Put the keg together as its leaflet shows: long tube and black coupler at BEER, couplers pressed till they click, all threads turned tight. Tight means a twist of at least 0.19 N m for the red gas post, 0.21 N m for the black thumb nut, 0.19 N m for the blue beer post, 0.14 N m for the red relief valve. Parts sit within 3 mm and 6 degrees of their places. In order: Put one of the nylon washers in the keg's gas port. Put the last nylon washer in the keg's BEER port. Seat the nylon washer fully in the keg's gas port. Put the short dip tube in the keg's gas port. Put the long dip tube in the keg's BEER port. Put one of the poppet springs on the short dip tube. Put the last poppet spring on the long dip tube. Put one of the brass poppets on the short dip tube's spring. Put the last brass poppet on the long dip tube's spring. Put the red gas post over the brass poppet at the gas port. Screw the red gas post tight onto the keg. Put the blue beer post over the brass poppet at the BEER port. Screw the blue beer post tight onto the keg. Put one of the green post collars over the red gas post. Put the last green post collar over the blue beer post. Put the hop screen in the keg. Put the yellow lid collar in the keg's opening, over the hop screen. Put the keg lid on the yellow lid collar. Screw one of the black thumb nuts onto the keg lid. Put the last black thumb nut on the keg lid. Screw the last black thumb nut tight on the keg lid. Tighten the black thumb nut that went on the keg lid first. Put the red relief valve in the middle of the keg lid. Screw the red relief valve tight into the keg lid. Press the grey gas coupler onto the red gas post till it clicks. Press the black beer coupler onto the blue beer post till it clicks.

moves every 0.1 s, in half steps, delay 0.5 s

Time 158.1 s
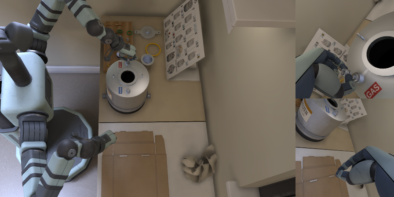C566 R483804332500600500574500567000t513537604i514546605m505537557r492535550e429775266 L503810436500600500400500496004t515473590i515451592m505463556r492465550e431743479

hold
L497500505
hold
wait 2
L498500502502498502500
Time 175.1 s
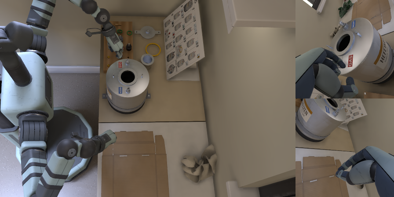C566 R482804333500600500574500567000t513537604i514546605m505537557r492535550e429775266 L486812447501600498432502573014t514479591i514442592m506464563r492466555e413758502

L483596538500502500500
L485596536
L488590531
L489580527
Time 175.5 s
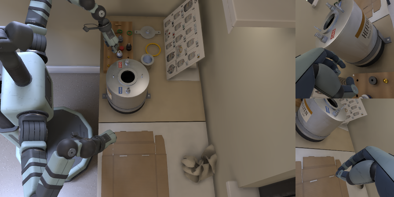C566 R482804333500600500574500567000t513537604i514546605m505537557r492535550e429775267 L479831464500600499432501573014t514479591i514442592m506464563r492466555e403774511

L491564518
L496546509
L498522502
hold
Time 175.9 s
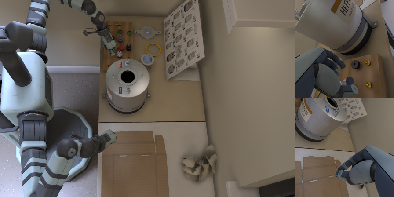C566 R482804333500600500574500567000t513537604i514546605m505537557r492535550e429775267 L476852472500600500433500574014t514479591i514442592m506464563r492466555e400783514

L498498498
hold
hold
hold
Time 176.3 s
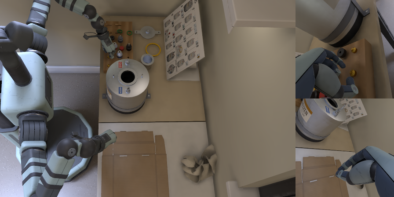C566 R482804333500600500574501567000t513537604i514546605m505537557r492535550e429775267 L475863475500600500433500574014t514479591i514442592m506464563r492466555e401785514

hold
hold
L499498496
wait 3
L500508498
L501516496
L501518496500500498500
